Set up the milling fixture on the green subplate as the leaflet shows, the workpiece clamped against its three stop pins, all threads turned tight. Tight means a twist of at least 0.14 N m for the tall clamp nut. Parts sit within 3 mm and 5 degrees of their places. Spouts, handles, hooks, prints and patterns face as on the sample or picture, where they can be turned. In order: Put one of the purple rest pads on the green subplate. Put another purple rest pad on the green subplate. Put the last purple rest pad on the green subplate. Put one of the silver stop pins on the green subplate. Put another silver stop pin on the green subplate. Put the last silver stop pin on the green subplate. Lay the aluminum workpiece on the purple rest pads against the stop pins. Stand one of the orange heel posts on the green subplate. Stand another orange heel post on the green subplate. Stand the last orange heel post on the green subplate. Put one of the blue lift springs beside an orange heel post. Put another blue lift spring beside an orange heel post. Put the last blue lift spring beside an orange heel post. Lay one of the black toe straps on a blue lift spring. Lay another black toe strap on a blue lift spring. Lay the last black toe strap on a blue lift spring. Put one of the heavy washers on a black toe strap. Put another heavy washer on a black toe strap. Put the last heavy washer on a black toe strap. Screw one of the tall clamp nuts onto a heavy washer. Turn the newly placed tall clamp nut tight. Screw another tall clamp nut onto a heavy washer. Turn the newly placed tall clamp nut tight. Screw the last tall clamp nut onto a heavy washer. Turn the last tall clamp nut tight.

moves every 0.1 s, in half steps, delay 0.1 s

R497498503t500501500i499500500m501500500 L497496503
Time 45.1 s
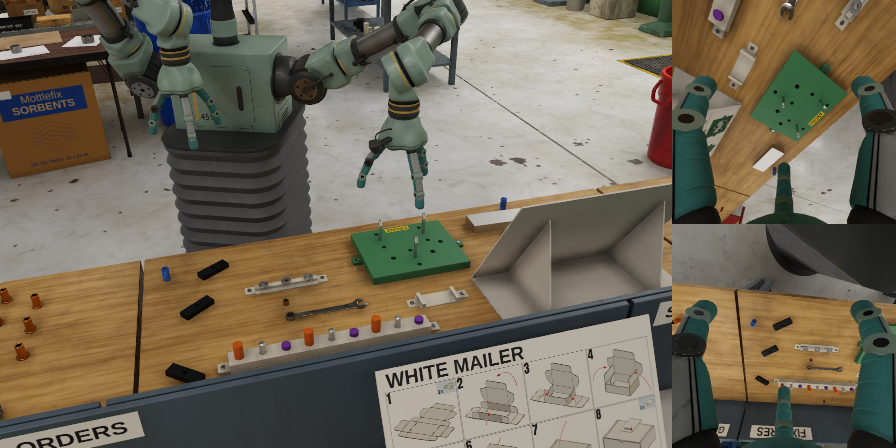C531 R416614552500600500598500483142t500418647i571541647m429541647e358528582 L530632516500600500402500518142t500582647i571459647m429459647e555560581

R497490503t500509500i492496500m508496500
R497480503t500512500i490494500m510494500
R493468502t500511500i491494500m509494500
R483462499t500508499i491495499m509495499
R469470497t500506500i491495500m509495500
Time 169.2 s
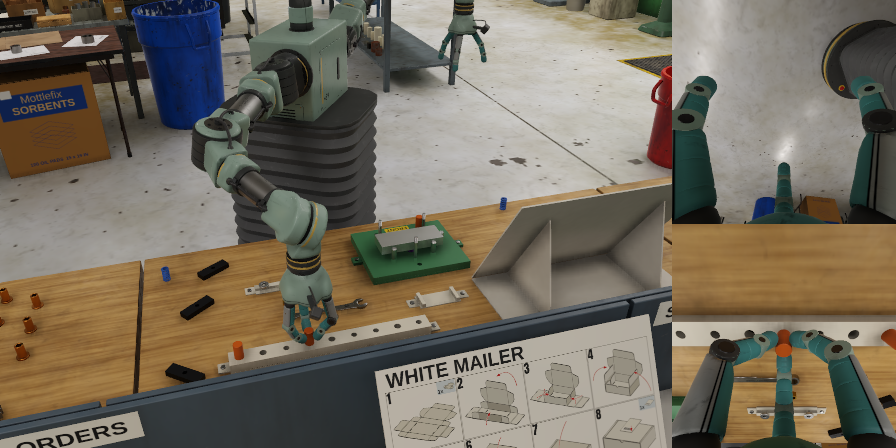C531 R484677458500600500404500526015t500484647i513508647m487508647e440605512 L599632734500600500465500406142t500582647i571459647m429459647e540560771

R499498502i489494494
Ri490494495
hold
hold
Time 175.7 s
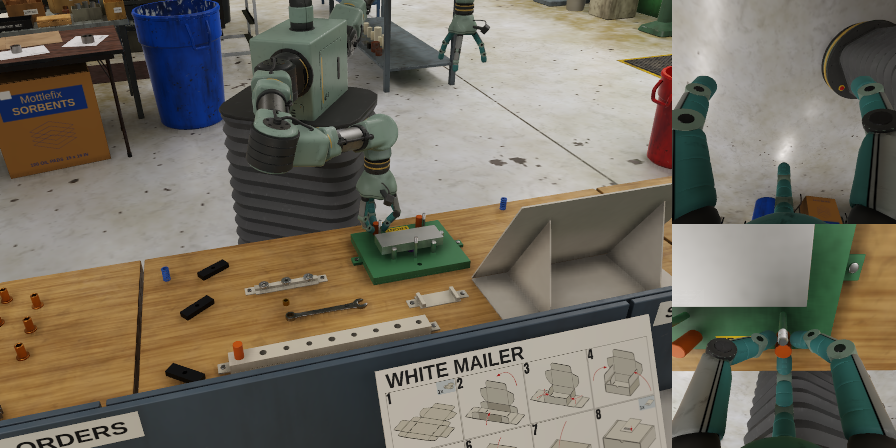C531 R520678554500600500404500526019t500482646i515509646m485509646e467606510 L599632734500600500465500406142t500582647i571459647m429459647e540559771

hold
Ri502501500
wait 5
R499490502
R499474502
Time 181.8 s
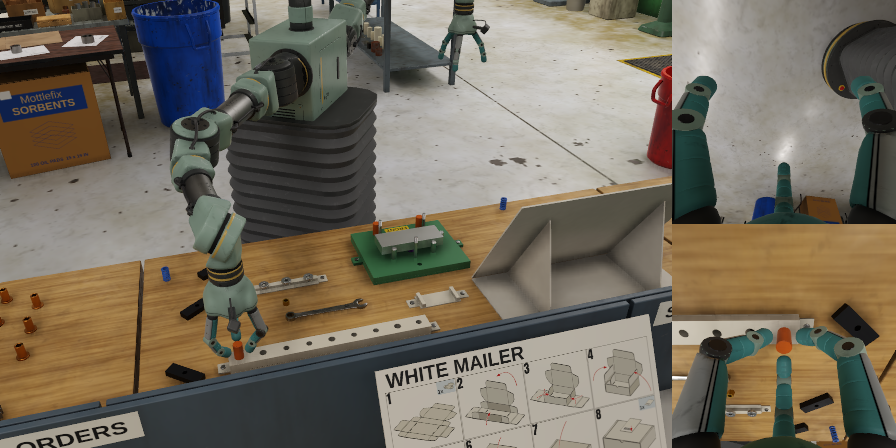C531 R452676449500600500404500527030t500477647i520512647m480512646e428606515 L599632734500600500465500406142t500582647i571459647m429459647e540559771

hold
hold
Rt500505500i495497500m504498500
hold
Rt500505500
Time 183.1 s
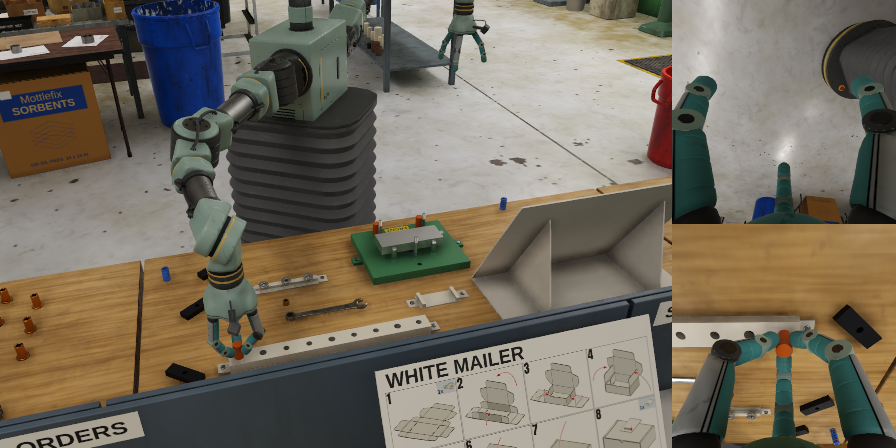C531 R452678449500600500404500527014t500486647i513507647m487508646e429606515 L599632734500600500465500406142t500582647i571459647m429459647e540559771

hold
R499482504m509495495
R499468504t500507496
R502452504
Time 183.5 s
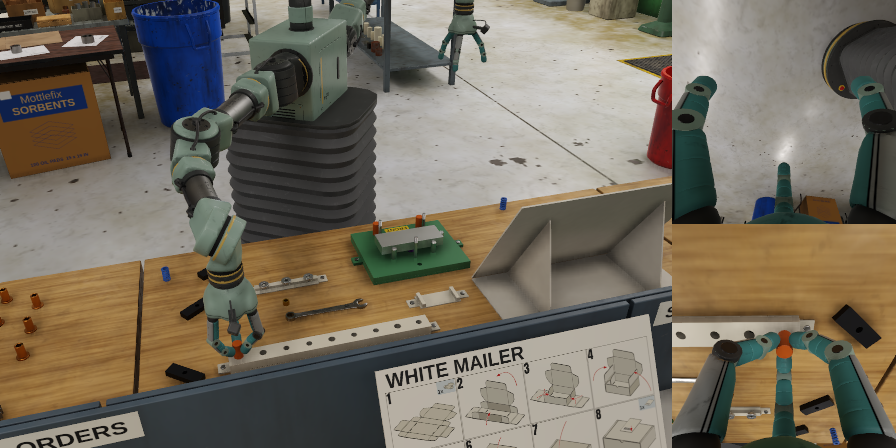C531 R452677449500600500404500527013t500487646i512508647m487508646e429606515 L599632734500600500465500406142t500582647i571459647m429459647e540559771

R503446505
R511450512502502501500
R520460520502504501500t500509496i488492493m511494494
R535474530500510500500t500510495i487491492m512493493
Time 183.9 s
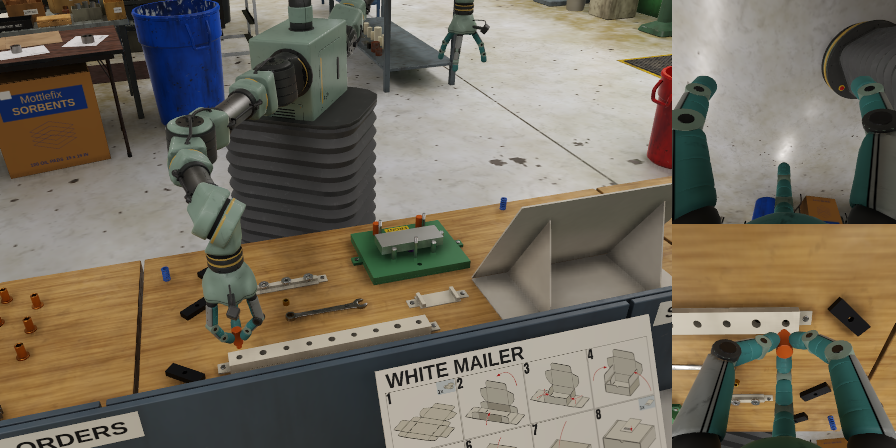C531 R453669450500600500404500528013t500486646i512508647m487508646e427605516 L599632734500600500465500406142t500582647i571459647m429459647e540559771

R547482540500514500500t500511495i486491492m513493493
R567486554500520500500e486506507
R584486568500526500500e493506505
R597486577500530500500e499506502
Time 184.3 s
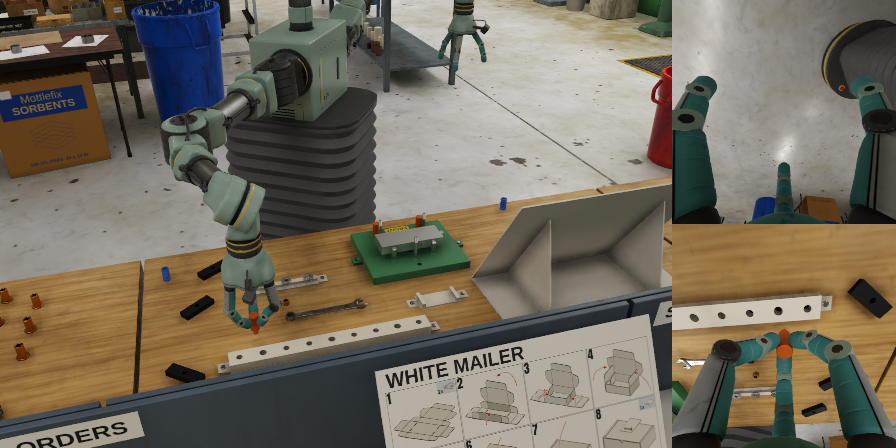C531 R461666457500600500407500536013t500487646i512507647m487508646e424605517 L599632734500600500465500406142t500582647i571459647m429459647e540559771

R602486584500532500500e508502497
R603486585500532500500e519500493
R603486585500532500500
R605486584500532500500
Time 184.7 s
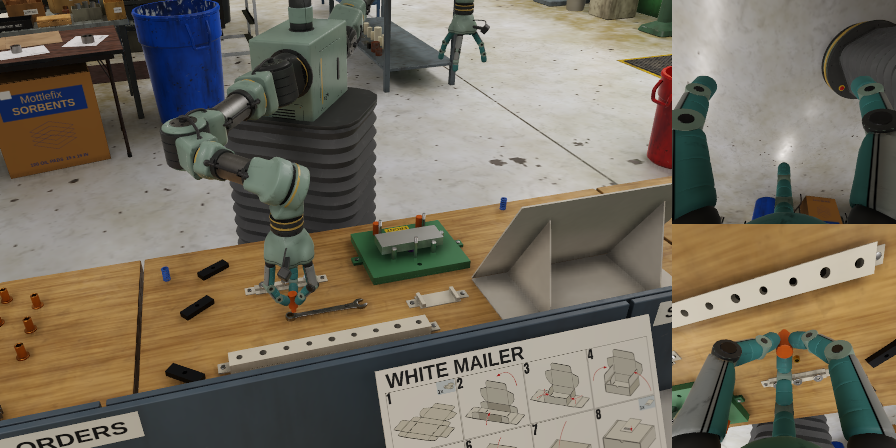C531 R479665471500600500415500552013t500487646i512507647m487508646e424606517 L599632734500600500465500406142t500582647i571459647m429459647e540559770

R606486585501534498500
R606486585501534498500
R605484587501534498500
R603484585500532500500
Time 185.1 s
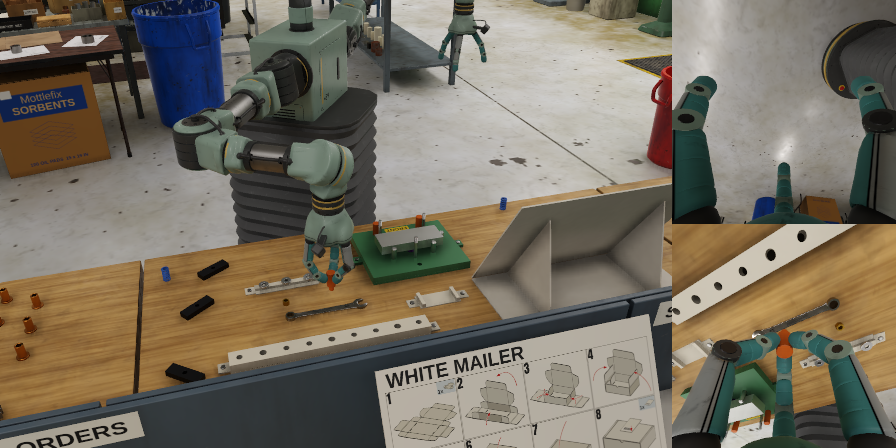C531 R497663485500600500426500568013t500487646i512507647m487508646e431605514 L599632734500600500465500406142t500582647i571459647m429459647e540559771

R603486585502532501500
R605486584502532501500
R605486584500534500500e593482487
R605486584500534500500
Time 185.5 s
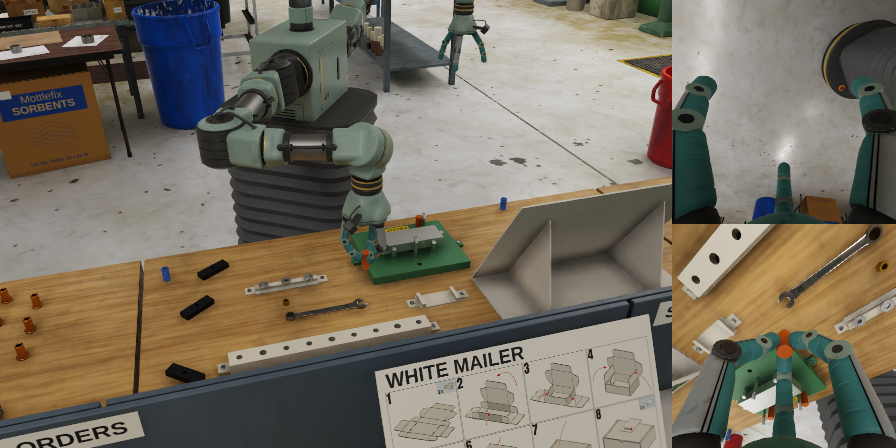C531 R514661499499600500440499580013t500487646i512507647m487508646e443603511 L599632734500600500465500406142t500582647i571459647m429459647e540559771

R603486583498534499500
R597486580501530498500
R590488574501528498500
R576494562501524498500
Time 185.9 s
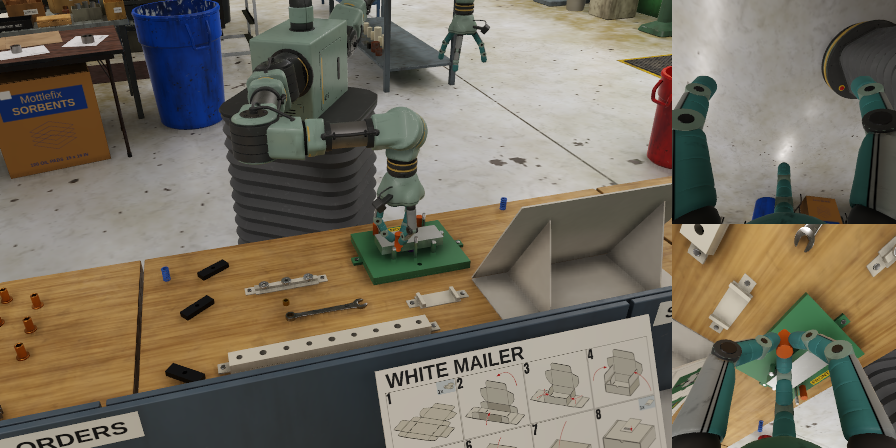C531 R532659512499600500456500590013t500487646i512507647m487508646e459601510 L599632734500600500465500406142t500582647i571459647m429459647e540559771

R561502549500520500500
R540520534
R524538521500506500500
R511556509
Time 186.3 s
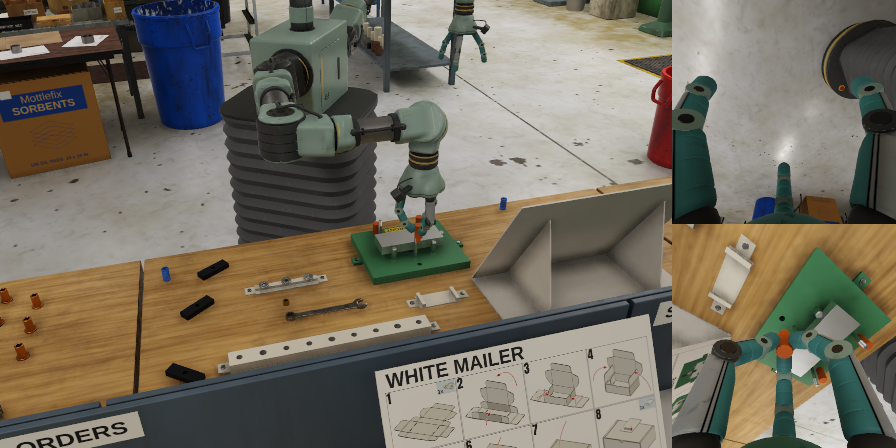C531 R542661521499600500466500594013t500487646i512507647m487508646e472601510 L599632734500600500465500406142t500582647i571459647m429459647e540559771

R502566504
R499562502
R497550500
R497530500t500507497i490494495m508495496
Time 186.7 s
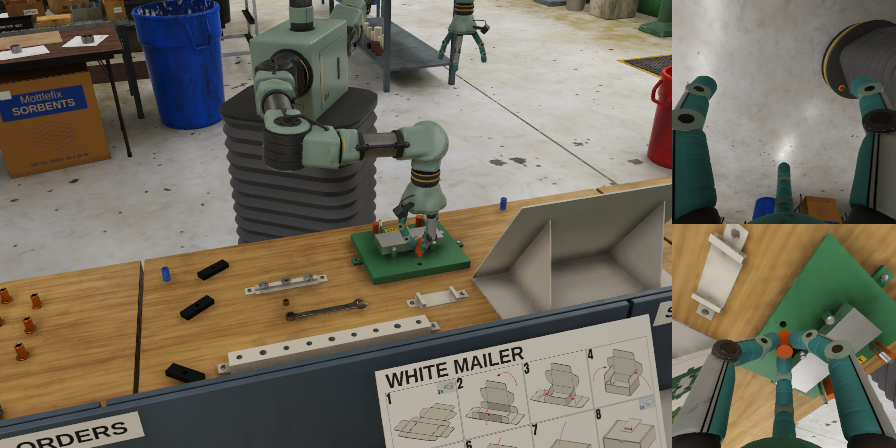C531 R543671521499600500466499594013t500487646i512507647m487508646e474605510 L599632734500600500465500406142t500582647i571459647m429459647e540559771

hold
Ri489494494m509494495
Rt500509496i487493493m511494494
Rt500510495i486492492m512493493
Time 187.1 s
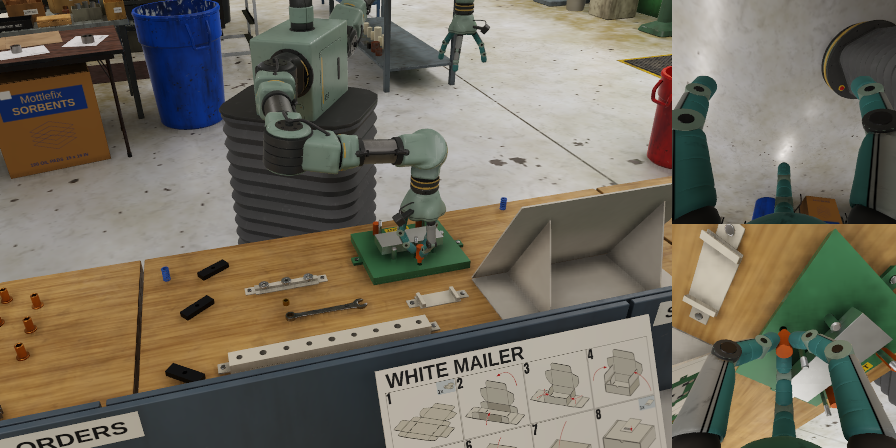C531 R543674521499600500466499594013t500486646i513507647m487508646e474607511 L599632734500600500465500406142t500582647i571459647m429459647e540559771

Rt500511495m513493493
Ri486492492
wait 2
R497498497
hold
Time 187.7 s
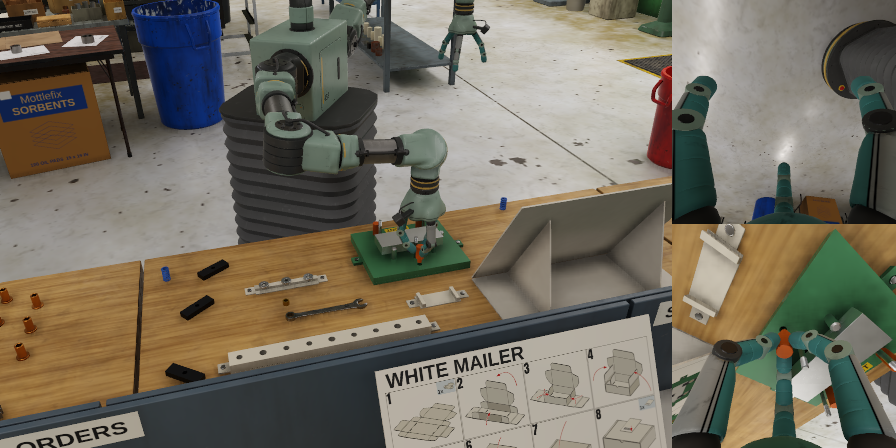C531 R543674521499600500466499594013t500487646i512507647m487508646e474607511 L599632734500600500465500406142t500582647i571459647m429459647e540559771

hold
hold
R499502502
R499506502
R499510502
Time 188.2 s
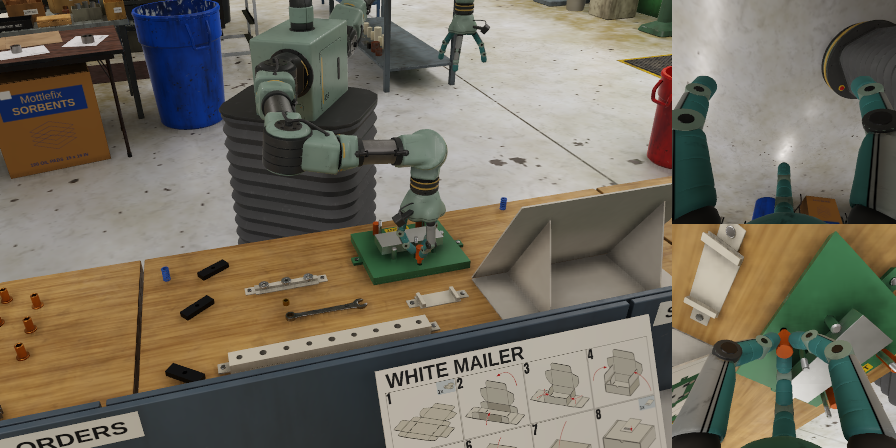C531 R543675521500600500466499594013t500487646i512507647m487508646e474607510 L599632734500600500465500406142t500582647i571459647m429459647e540559771

R499512502
R499514502
R499516502
hold
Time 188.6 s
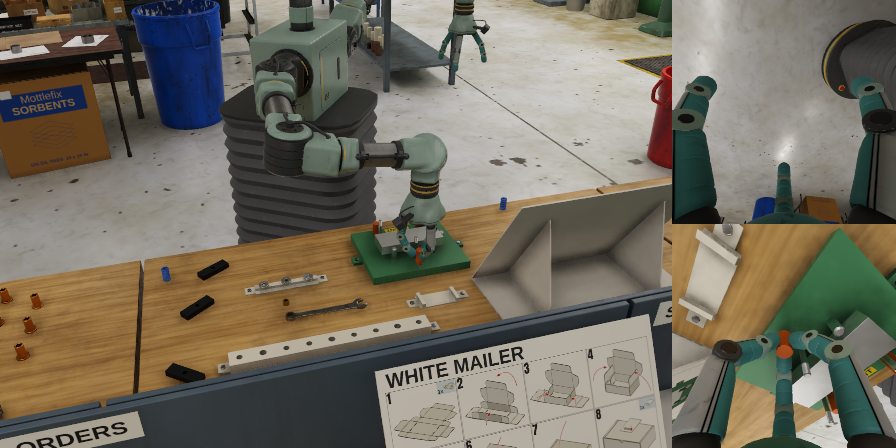C531 R543677521499600500466499594013t500487646i512507647m487508646e474608511 L599632734500600500465500406142t500582647i571459647m429459647e540559771

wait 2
Rt500508496i489493494m510494495
Rt500503499i496498498m503498498
Rt500499500i501500500m499500500
Rt500498500i502501500m498501500
Rt500497500i503502500m497502500
